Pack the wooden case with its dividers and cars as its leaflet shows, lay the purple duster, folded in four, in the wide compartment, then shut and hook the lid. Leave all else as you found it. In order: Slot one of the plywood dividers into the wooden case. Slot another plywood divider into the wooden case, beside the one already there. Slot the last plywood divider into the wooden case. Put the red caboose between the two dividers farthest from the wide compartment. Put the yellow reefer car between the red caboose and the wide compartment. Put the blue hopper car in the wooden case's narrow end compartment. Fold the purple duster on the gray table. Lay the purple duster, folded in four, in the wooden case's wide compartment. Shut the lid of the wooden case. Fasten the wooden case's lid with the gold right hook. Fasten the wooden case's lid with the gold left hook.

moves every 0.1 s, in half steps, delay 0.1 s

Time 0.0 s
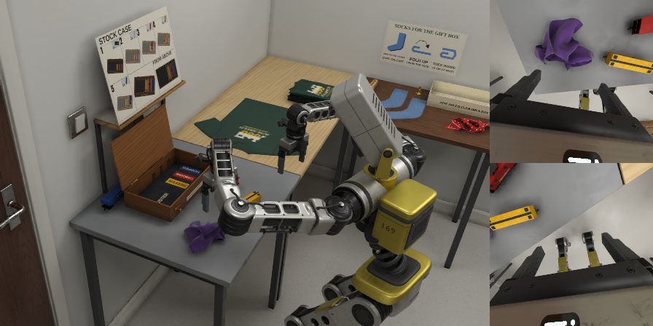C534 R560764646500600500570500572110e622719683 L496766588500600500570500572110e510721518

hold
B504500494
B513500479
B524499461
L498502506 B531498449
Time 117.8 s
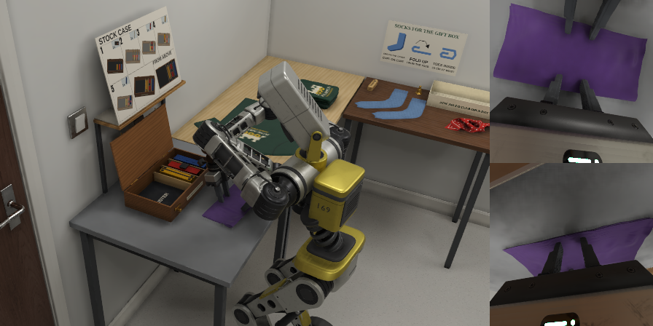C534 R500801641526595486548500588034e540725691 L521801630458588523549501587035e486711605

R500506500 L500506500501500498497
R500508500500500500490 L500506500501500498490
R502508501500500500490 L498508499498500499490
R501508502500500500490 L498508499498500499490
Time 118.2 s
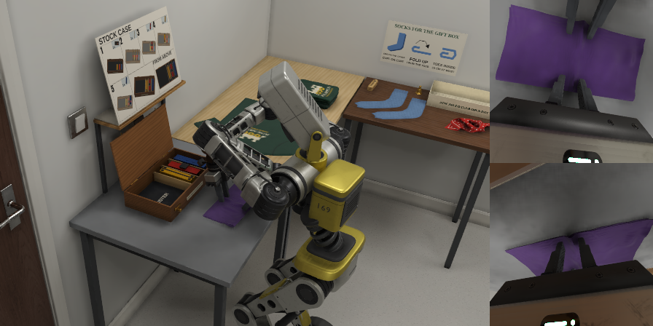C534 R500801641526596486548500588024e540725691 L521801630458588523549500587022e486711605

R501508502501500498490 L498508499500500500490
R502508501501500498491 L498508499500500500492
R502508501500500500492 L498508499498500499493
R502508501500500500495
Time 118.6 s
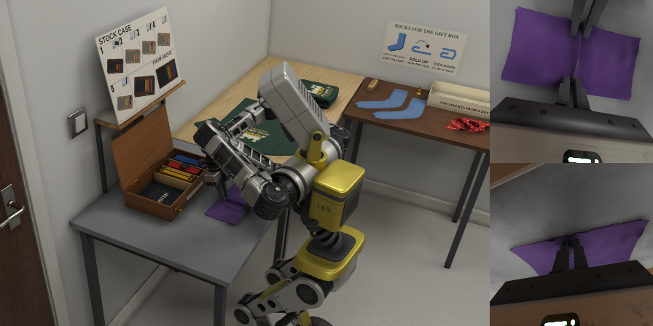C534 R500801641526596486548500588009e540725691 L521801630457587524549500587007e486711605

R501508502501500498495
L499508498499500498500
hold
hold
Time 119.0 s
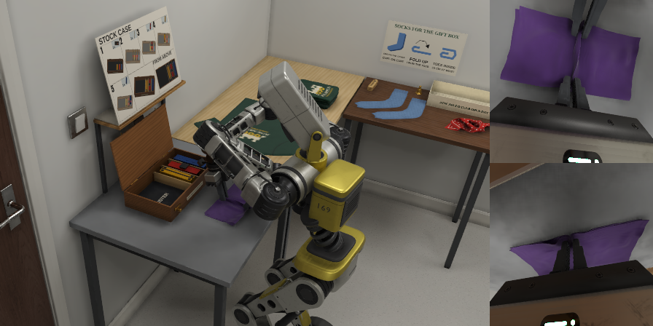C534 R500801641526595485548500588008e540725691 L520801630458588524549500587006e486711605

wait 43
R499508502 L499506498
R499496502 L499494498
R501482502 L499478498
R499466502 L500462500
R498454499 L500452500e496460476
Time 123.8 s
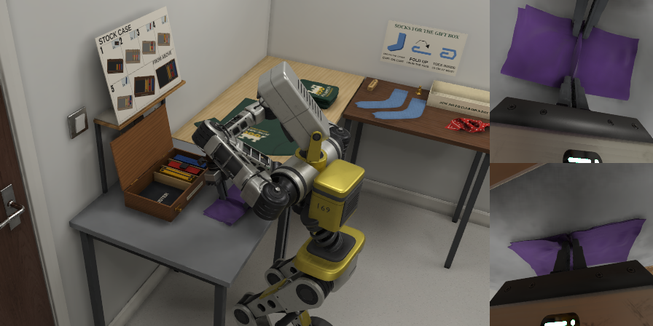C534 R500799641527595486548500588007e540723691 L520798630458588523549500587004e485708602

R498448501500504500500e506468500 L496444501500504500500
R495444505500506500500e510462501 L491440502500508500500
R492436508500508500500 L487432501500510500500
R489428510500512500500 L483422502500512500500
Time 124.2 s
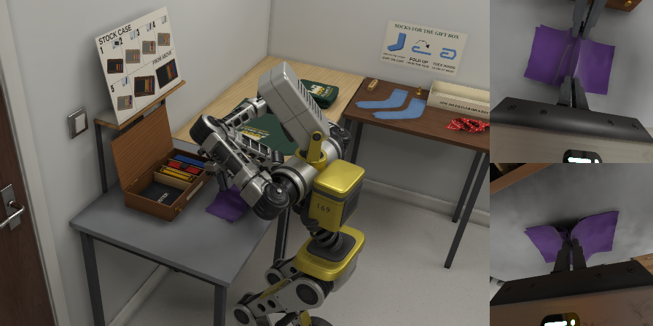C534 R499787642526595485551500586007e542716691 L519785630460588525552500585004e482699593

R489422511500514500500 L477420500500514500500
R491422512500516500500 L472422497500518500500
R491432510500526500500 L468432496499530502500
R494444509500536500500e518466503 L467444493499546502500
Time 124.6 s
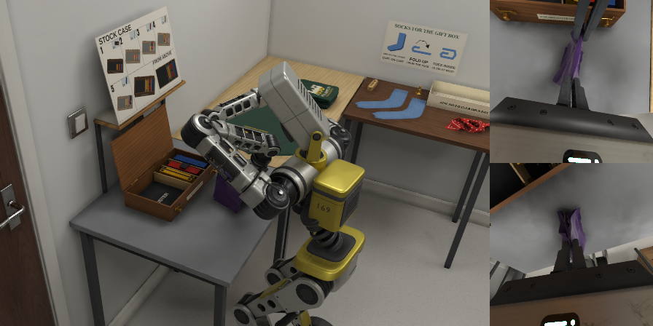C534 R497768645523596481564500577005e546709692 L513766630464588532566500575004e476693574

R494450507500546500500 L461452490500556500500
R494454507500554500500 L458456487500558500500
R494458507501556498500 L454458486500560500500
R492460508500556500490 L449460489499560502500
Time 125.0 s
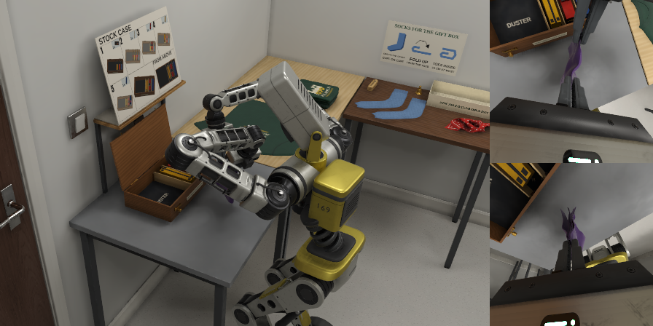C534 R496759646515596475586500551004e551702694 L505757627479588543589499545004e468701547

R484466504499556502500e526470503 L440468491499558504500
R478472505499556502500 L433474495500556508500
R466478503500556506500 L426482499501552511500
R456482503501556513500 L420490504501548513500e500528467
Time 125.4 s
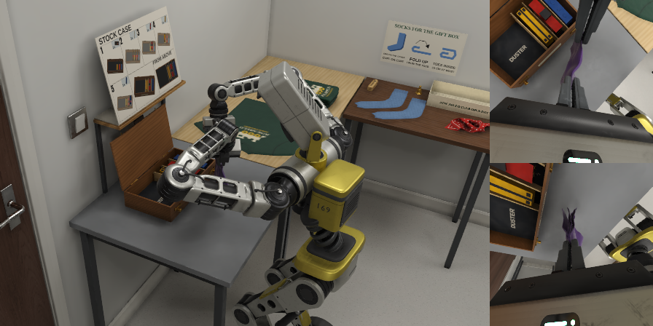C534 R492751647502596471599501511004e556697694 L492750626496587548600503504004e467713532

R450488503502554515500 L418494505503546513500
R443492504502552515500 L418494505503546513500
R435498502503546513500 L417498503501540513500
R427502501503536513500e476488467 L418502503501532513500
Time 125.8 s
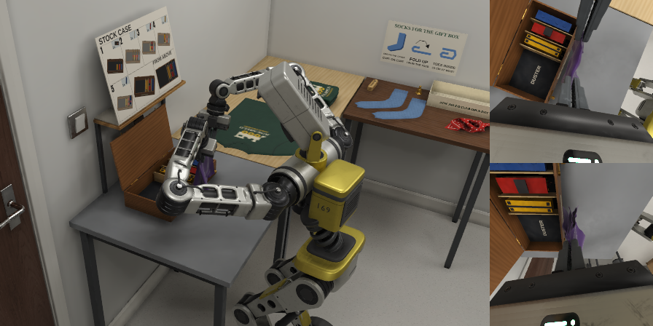C534 R478749648479595477594513468004e555693690 L471748627506587549594512467004e466718530

R425506503503520513500e466500466 L420506504503518513500
R425510503503506511500 L422510504505506514500
R427514503505500512500 L422512504505500512500
R425512503505500512500 L420512504505500512500
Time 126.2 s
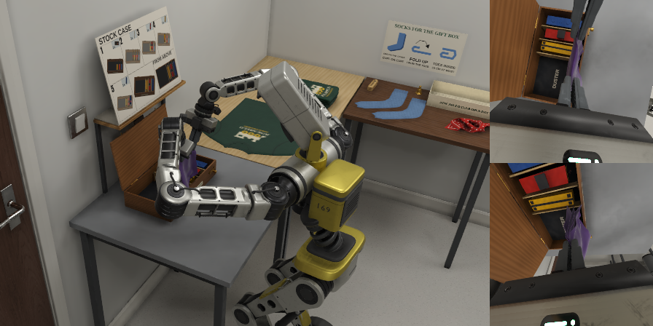C534 R463751648470593481589521460004e546696683 L456750627503586551589520460004e465721531

R425512503503500511500 L422512504505500512500
R427512503504500509500 L422512504505500512500
R429512504506500510500 L424512505506500510500e497502510
R433510503506500510500 L429510504504500509500e496502514
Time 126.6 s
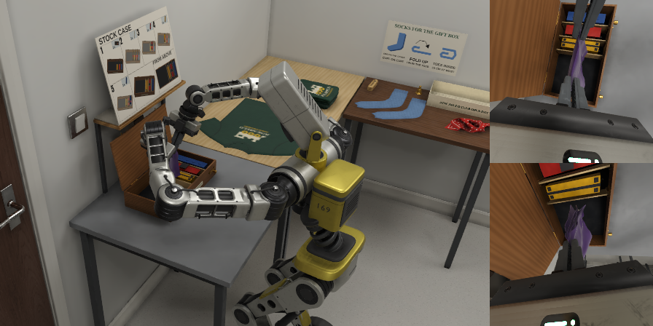C534 R445753649462591484587529461004e536704674 L436753628496584554587530461004e464723533

R448508503504500509500 L446506502502498509500
R467504502 L465506501503498505500
R485502502 L484502500501500502500
R496500501
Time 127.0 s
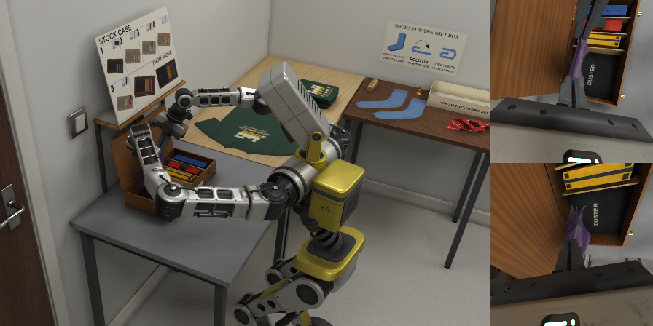C534 R437755650459590486586533462004e531710668 L428754629493583556586534462004e463724535

L500500500
hold
hold
R500500500 L500500500
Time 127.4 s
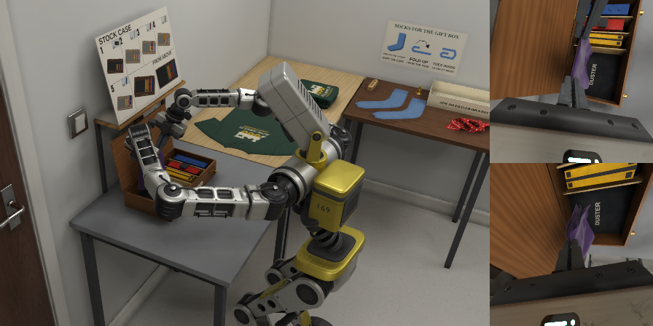C534 R437755650459590486586533462004e531710668 L428754629493583556586534461004e463724535

hold
hold
hold
hold
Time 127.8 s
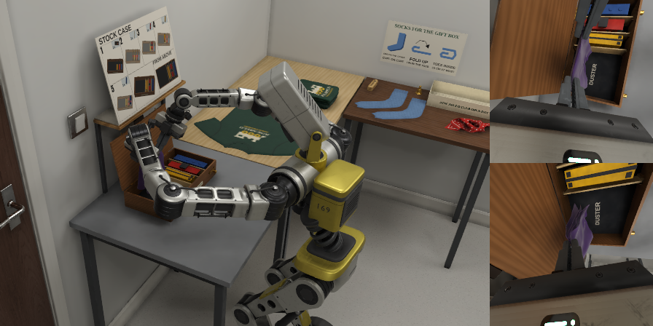C534 R437755650459590486586533462004e531710668 L428754629493583556586534461004e463724535

hold
hold
hold
hold
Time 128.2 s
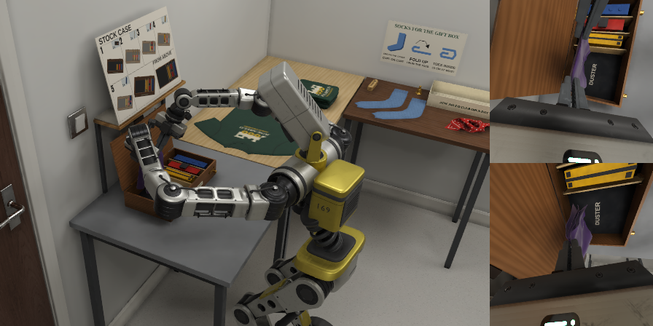C534 R437755650459590486586533462004e531710668 L428754629493583556586534461004e463724535

hold
hold
hold
hold
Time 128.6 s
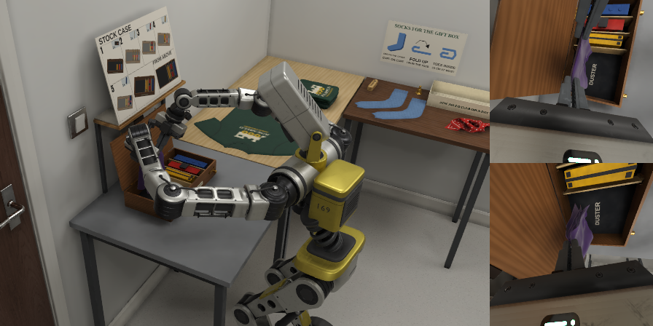C534 R437755650459590486586533462004e531710668 L428754629493583556586534461004e463724535

hold
hold
hold
hold
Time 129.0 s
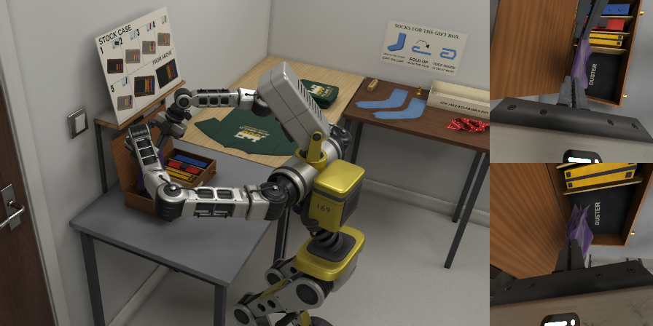C534 R437755650459590486586533462004e531710668 L428754629493583556586534461004e463724535

R491508504503502505500 L491508504501500504500
R482518506504502507500 L482518506504500507500
R475528510504500509500 L475530510506500510500
R470534513505500514500 L470534513505500512500
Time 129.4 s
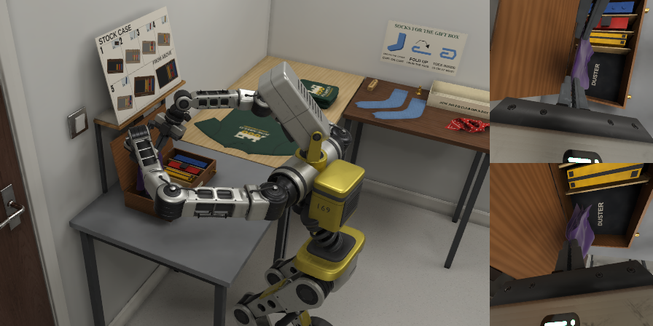C534 R435757650456589488585537462004e530712667 L425757630490581557585538462004e463726535

R469534515507500514500 L472532513505500514500
R474528514507500512500e495514497 L474528512505500514500
R484524506504500509500e498506499 L484526506504500509500
R493524502502500507500 L496524501503500505500
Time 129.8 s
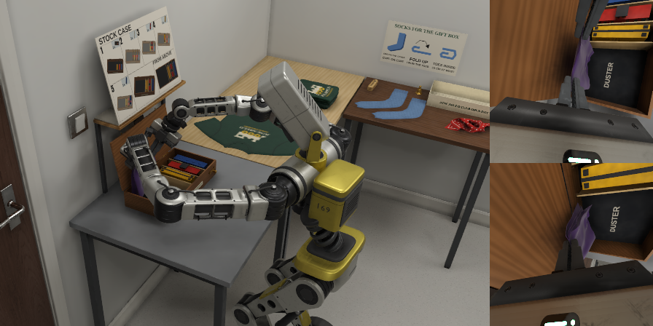C534 R429764653448585492581547464004e529716667 L419764632482578560581547463004e463729536

R509522496500500500500 L509522496502500501500
R523520492497500495500 L521520491499500496500
R532522488496500491500 L531522485496500491500
R538528483495500488500 L538528483493500488500e504500486
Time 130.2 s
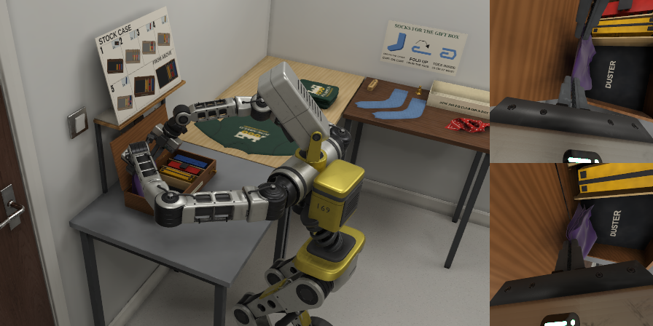C534 R431769652448585491581546464004e531715671 L422769631483578560581546463004e463731533

R540534482492500483500 L540536482492500483500e503500490
R542540482491500479500 L542540482491500479500
R542544480491500479500 L541544480491500479500
R541544480491500479500 L541544480491500479500
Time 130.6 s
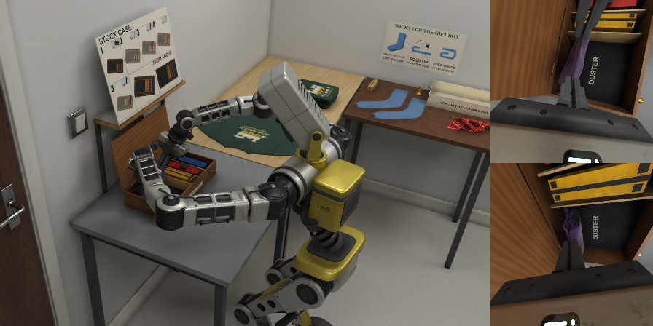C534 R441778647461591485587531461004e531716674 L432778626495584555587531461004e464732530

R540544482491500479500 L540542484491500481500
R537540485492500481500 L537542485491500481500
R535538486492500483500 L533538484492500483500
R533536486492500483500 L531536483492500483500
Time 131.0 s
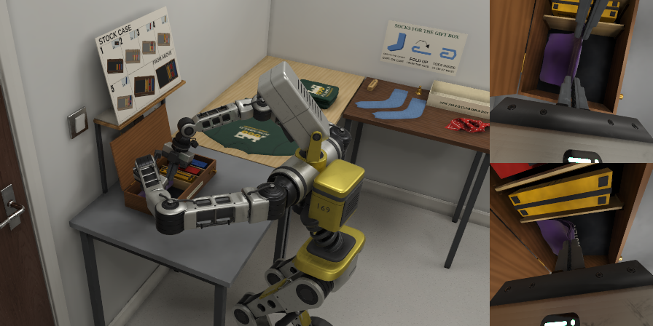C534 R449786644473594480590517460004e531720675 L439786623506587550590517460004e464735529

R531536485492500481500e497516497 L531536485492500483500
R530534487492500483500e497512497 L530534487494500484500
R525528490493500486500e498514499 L526528488495500486500
R521522491495500488500 L519522491495500488500
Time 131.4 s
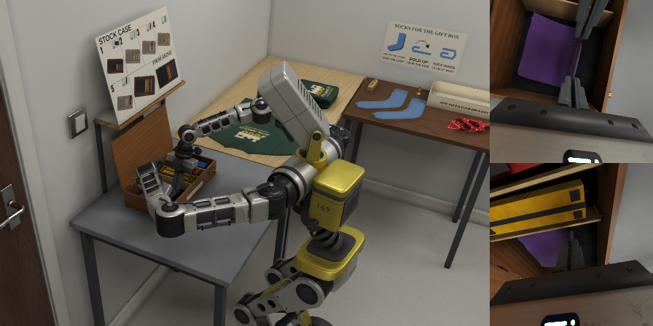C534 R455794641485595474591504459004e530723675 L446794620516588545591504459004e464737529

R510512494 L509512496
L504504499
hold
R502502501
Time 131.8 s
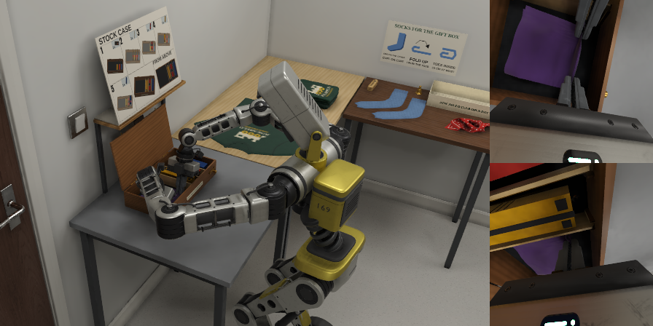C534 R457796640488596473591499459004e530724675 L448796619520588544591500459004e464738529

hold
hold
hold
R500500500500500500521 L500500500500500500521
hold
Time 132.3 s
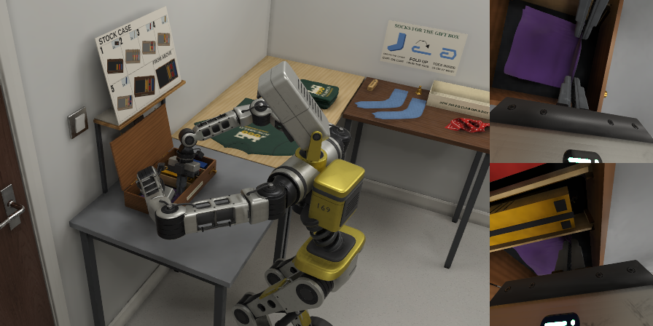C534 R458796640488596473591500459004e530724675 L448796619520588544591500459004e464738529

hold
hold
R500498500 L500498500
hold
R498496499 L500496500
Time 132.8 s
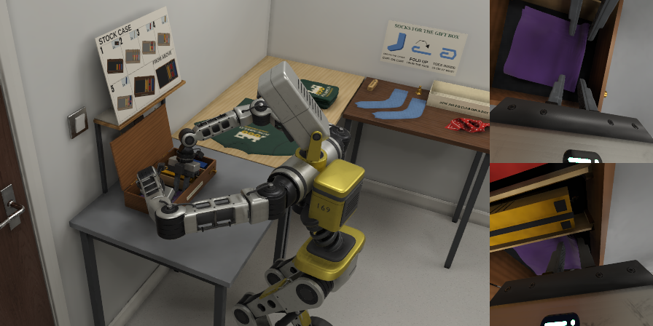C534 R458796640488596473591500459025e530724675 L448796619520588544591500459025e464738529

R500496500 L500496500
R500492500 L500492500
R500486500 L500486500
R502470499 L502472499
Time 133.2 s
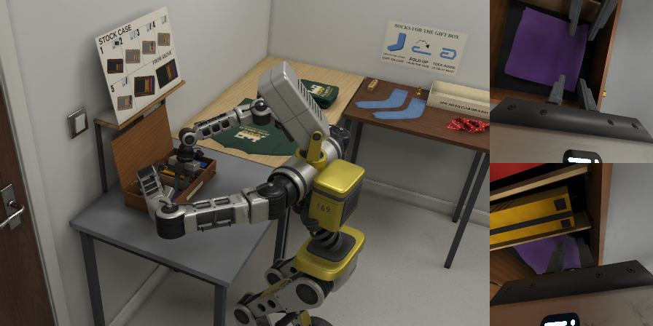C534 R458795640488596473591499459025e531723675 L448794619520588544591500459025e465737529

R505450497 L505450497e500476494
R507436498 L507434498
R507428496 L507428498
R507438498 L507438498
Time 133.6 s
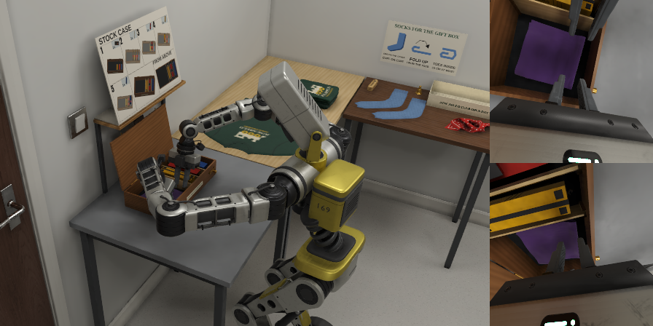C534 R459783640488596473591500459025e533716677 L449783619520588544591500459025e465732527

R505456497 L504456499
R502476499 L502476499
hold
R500498500 L500498500
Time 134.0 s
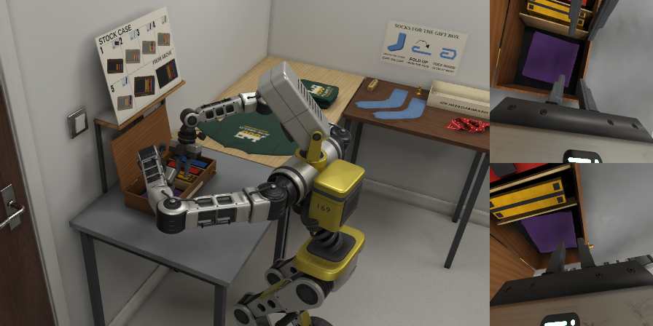C534 R460775639488596473591500459025e534712677 L450774618520588544591500459025e465730527

hold
hold
hold
R492492506509492506540e501484490 L501498488494486498500
R484482514520482518540 L505494474488470497500
